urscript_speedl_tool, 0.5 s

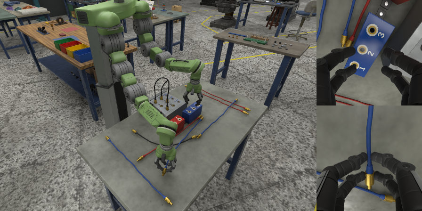R 31 798 549, 0 100 -2, 95 0 -32, 3, tips 18 -9 146, 18 10 147, -18 13 145, -18 -13 145. L 220 721 987, 1 100 2, -95 0 33, 44, tips 18 30 146, 18 -30 146, -18 -30 146, -18 30 146. Base. Camera 852, 0 60 80, 100 1 0

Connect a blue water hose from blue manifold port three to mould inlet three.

speedl(in_tool([0.000, -0.001, 0.000, 0.00, 0.00, 0.00]), a=5) # right
rq_move(255) # right
set_thumb([0.000, 0.000, 0.000]) # right
set_index([0.000, 0.000, 0.000]) # right
set_middle([0.000, 0.000, 0.000]) # right
set_ring([0.000, 0.000, 0.000]) # right
speedl(in_tool([0.000, 0.001, 0.000, 0.00, 0.00, 0.00]), a=5) # left
rq_move(165) # left
set_thumb([0.000, 0.000, 0.000]) # left
set_index([0.000, 0.000, 0.000]) # left
set_middle([0.000, 0.000, 0.000]) # left
set_ring([0.000, 0.000, 0.000]) # left
set_base([0.045, -0.004, -0.057])
